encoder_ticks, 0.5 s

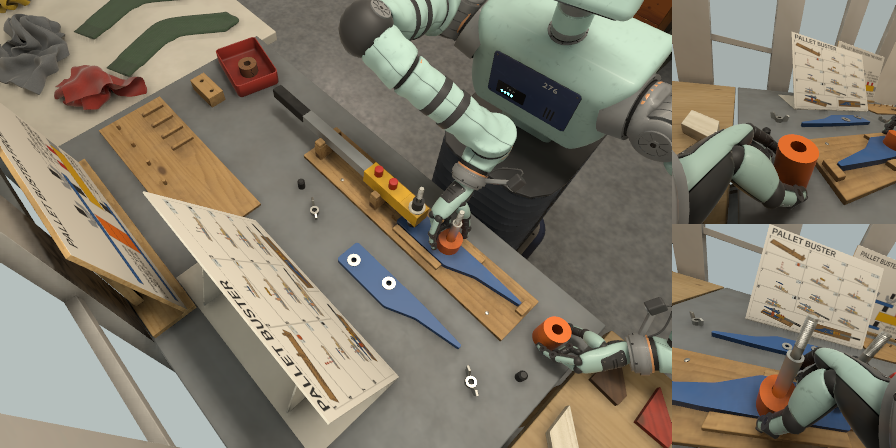R joints 126 32 -98 121 -151 95 -49, 465 66 893, 19 41 -89, 90 -43 0, 35, tips 13 6 105, 12 72 106, 6 37 55. L joints 9 70 8 108 130 -56 30, 487 310 870, -7 -82 -57, -100 9 0, 26, tips 11 -13 104, 12 -65 105, 5 -38 53. Torso joints 142. Base. Camera 898 191 1669, -35 -35 -87, -69 73 -1
3484,2408,932,3426,325,3127,1494,35,13,6,105,12,72,106,6,37,55,2147,2849,2139,3275,3533,1406,2395,26,11,-13,104,12,-65,105,5,-38,53,142,0,0,2048

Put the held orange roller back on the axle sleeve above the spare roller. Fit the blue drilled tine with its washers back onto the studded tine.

3500,2420,946,3428,349,3129,1478,40,13,3,105,12,75,105,6,37,62,2145,2867,2153,3283,3543,1405,2411,11,12,-27,102,14,-52,104,5,-37,53,142,0,0,2048
